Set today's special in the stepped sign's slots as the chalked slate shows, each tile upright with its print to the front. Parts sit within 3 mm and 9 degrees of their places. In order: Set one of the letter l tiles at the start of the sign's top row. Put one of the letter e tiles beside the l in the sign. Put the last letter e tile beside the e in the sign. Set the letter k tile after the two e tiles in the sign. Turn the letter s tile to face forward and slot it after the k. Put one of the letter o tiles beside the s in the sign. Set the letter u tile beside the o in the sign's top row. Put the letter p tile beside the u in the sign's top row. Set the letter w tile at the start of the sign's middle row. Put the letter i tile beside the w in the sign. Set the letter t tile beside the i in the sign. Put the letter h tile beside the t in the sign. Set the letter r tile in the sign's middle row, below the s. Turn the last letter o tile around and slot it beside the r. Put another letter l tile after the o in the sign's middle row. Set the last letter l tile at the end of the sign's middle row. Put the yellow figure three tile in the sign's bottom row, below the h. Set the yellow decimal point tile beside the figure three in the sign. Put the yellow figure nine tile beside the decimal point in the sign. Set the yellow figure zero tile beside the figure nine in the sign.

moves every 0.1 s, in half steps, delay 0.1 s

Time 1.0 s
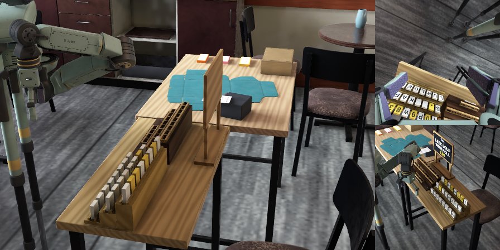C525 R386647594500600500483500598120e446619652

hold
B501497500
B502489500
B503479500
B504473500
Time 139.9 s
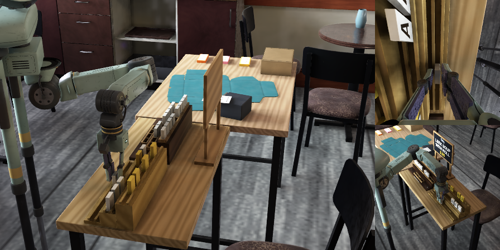C525 R445695580500600500403500524018e463641669

hold
hold
R500500500500500500497
hold
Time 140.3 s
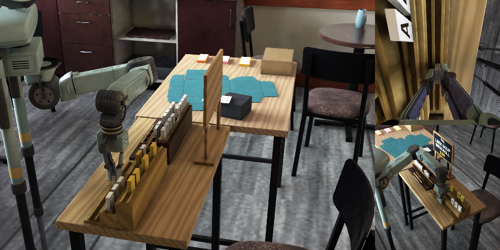C525 R446695580500600500403500524012e463641669

hold
R500488500
R501474502
R505460509
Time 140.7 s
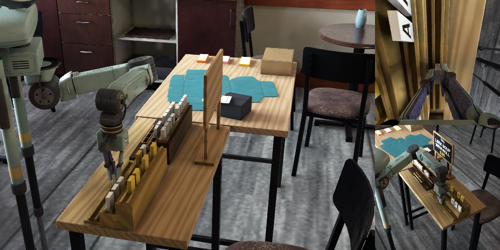C525 R446693580500600500403500524012e462640669

R509450521
R520446543
R531450565
R540458583
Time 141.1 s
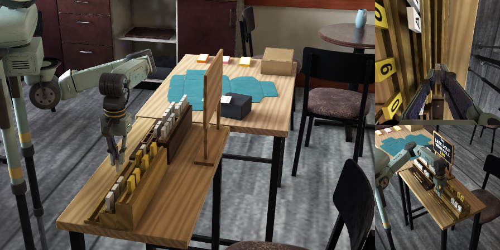C525 R449682587500600499403500524012e461636674

R546462594e473480593
R546468597e462470596
R546472597
R549476597
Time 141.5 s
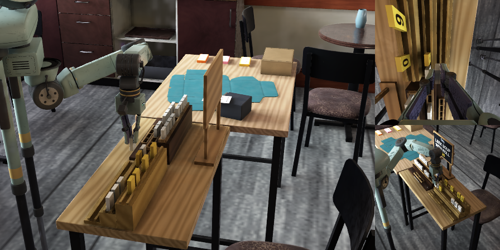C525 R459674607500600499403500524012e455632694

R549480597e457490580
R545490592e452480571
R542504585e459498563
R531526565502500499500
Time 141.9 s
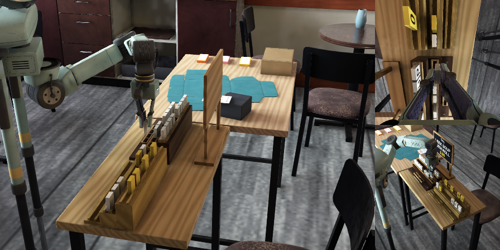C525 R469671628500600499403500524012e446630712

R519542539
R508542516
R504534505
R500520500
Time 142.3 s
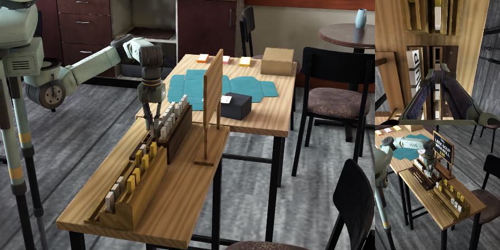C525 R472679636500600500403500524012e442635719

R500512500
R500506500
hold
hold
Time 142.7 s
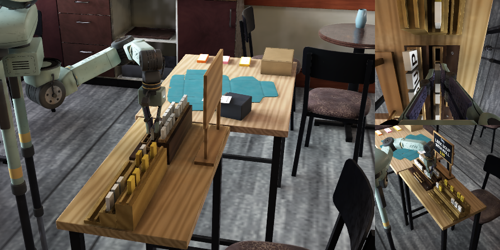C525 R472682636500600500403500524012e442636720

hold
R499504498
R500508500
R500514500
R500516500
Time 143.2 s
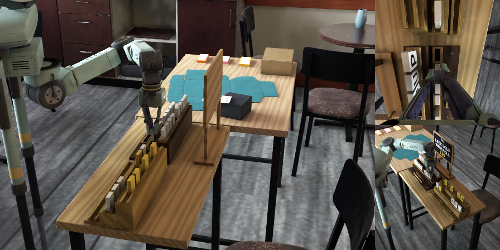C525 R472683636500600500403500524012e442637720

R500516500
R500512500
R500508500
hold
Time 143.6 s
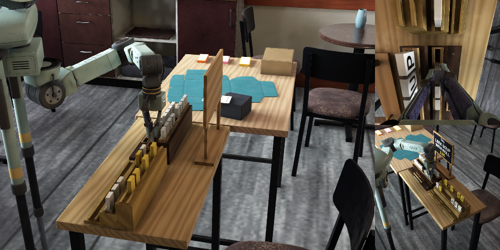C525 R472686636500600500403500524012e442638720

hold
R500500500500500500507
hold
hold
hold
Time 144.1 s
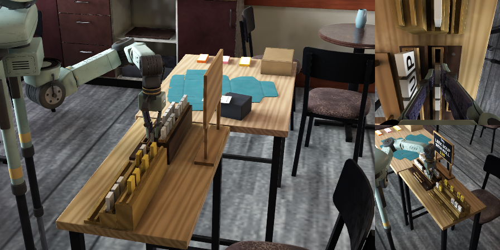C525 R472686636500600500403500524017e442638720

hold
hold
R500490500
R499478498
R496466485
